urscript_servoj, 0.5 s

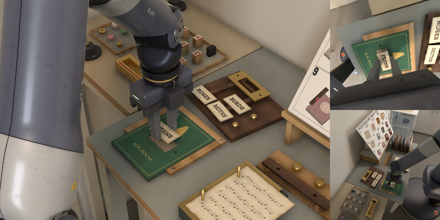R joints -23 36 100 0 45 117, 429 161 40, 0 0 -100, 100 -7 0, 29. Torso joints 455. Camera -31 -360 686, 50 56 -65, 72 -69 -4
servoj([-0.4101, 0.6219, 1.7386, 0.0018, 0.7849, 2.0473])
rq_move(188)
set_torso([0.455])

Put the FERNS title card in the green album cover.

servoj([-0.4090, 0.6333, 1.7537, 0.0080, 0.7596, 2.0986])
rq_move(197)
